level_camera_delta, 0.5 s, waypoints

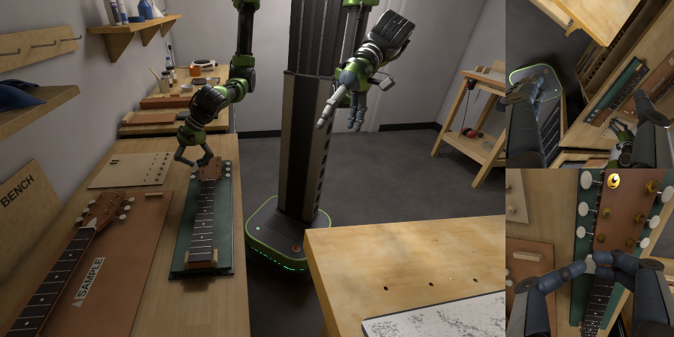R -205 466 716, -3 100 -1, 95 3 31, 8, tips 0 -13 129, 12 12 130, -12 14 131. L 213 259 580, -24 96 -17, -78 -29 -56, 126, tips 0 75 145, 12 -74 147, -12 -74 147. Base. Camera 557, -1 56 83, 100 2 0

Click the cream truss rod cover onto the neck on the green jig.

R546529486500501500492t500503498i500499499m500496498 L500500500500500500500 B500500500
